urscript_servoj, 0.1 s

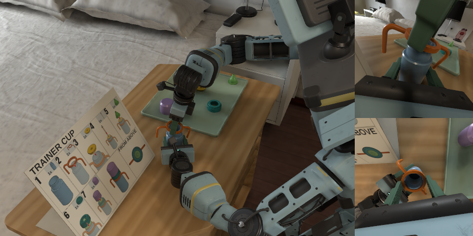R joints 103 13 -77 85 65 -95 74, 559 -23 124, 19 -2 -98, -9 -100 0, 61. L joints 71 27 -68 80 133 -24 94, 564 -30 48, 29 -94 -19, -96 -29 0, 59. Torso joints 410. Base. Camera 383 963 996, 13 -76 -64, -99 -17 0
servoj([1.7978, 0.2200, -1.3524, 1.4811, 1.1391, -1.6597, 1.2831]) # right
rq_move(114) # right
servoj([1.2374, 0.4639, -1.1901, 1.3995, 2.3267, -0.4253, 1.6381]) # left
rq_move(119) # left
set_torso([0.410])
set_base([0.000, 0.000, 0.0000])

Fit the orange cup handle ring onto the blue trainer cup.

servoj([1.7907, 0.1998, -1.3321, 1.3992, 1.1956, -1.6727, 1.2245]) # right
rq_move(132) # right
servoj([1.2345, 0.4627, -1.1871, 1.3967, 2.3268, -0.4281, 1.6325]) # left
rq_move(142) # left
